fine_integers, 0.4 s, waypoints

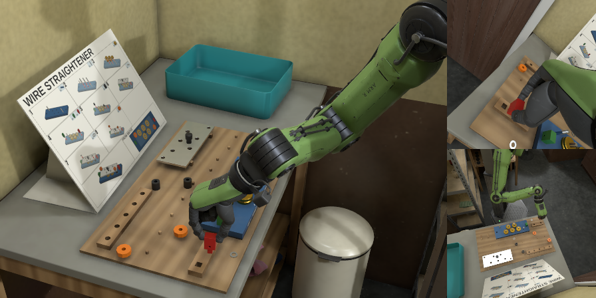R 393 -347 99, 0 0 -100, 63 -78 0, 8, tips 15 30 124, 16 62 126, 7 45 63, -10 43 56. Base. Camera 864 267 808, -52 -65 -55, -78 62 2
39314,-34725,9868,-29611,-10410,48,827,1538,3015,12424,1617,6215,12569,653,4471,6258,-999,4319,5610,0,0,0

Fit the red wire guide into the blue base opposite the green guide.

46420,-25199,11967,-26121,-17471,51,0,1635,4245,12103,1775,4959,12192,651,4481,6261,-998,4329,5614,0,0,3
